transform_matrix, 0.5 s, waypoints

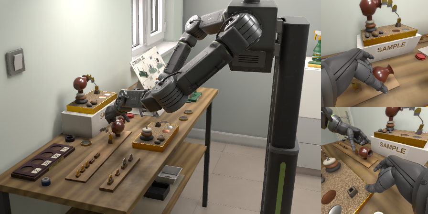R 475 -130 67, -19 64 -74, 96 29 0, 28, tips 13 11 104, 12 68 106, 5 37 62, -8 34 55, -18 33 50. L 576 11 87, -4 -57 -82, -100 6 0, 63, tips 12 9 104, 17 -89 104, 4 -45 89, -8 -34 55, -18 -33 50. Base. Camera 52 1550 721, 20 -92 -34, -98 -21 0
right matrix: -0.212 0.958 -0.195 0.475 0.712 0.288 0.640 -0.130 0.669 -0.003 -0.743 0.067; gripper: 0.028; thumb: 0.013 0.011 0.104; index: 0.012 0.068 0.106; middle: 0.005 0.037 0.062; ring: -0.008 0.034 0.055; little: -0.018 0.033 0.050
left matrix: -0.048 -0.998 -0.036 0.576 -0.818 0.060 -0.572 0.011 0.573 0.002 -0.820 0.087; gripper: 0.063; thumb: 0.012 0.009 0.104; index: 0.017 -0.089 0.104; middle: 0.004 -0.045 0.089; ring: -0.008 -0.034 0.055; little: -0.018 -0.033 0.050
base: 0.000 0.000 0.000

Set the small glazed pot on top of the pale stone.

right gripper: 0.029; index: 0.012 0.067 0.106; little: -0.017 0.033 0.049
left gripper: 0.081; index: 0.019 -0.089 0.104; middle: 0.005 -0.090 0.105; little: -0.017 -0.033 0.050
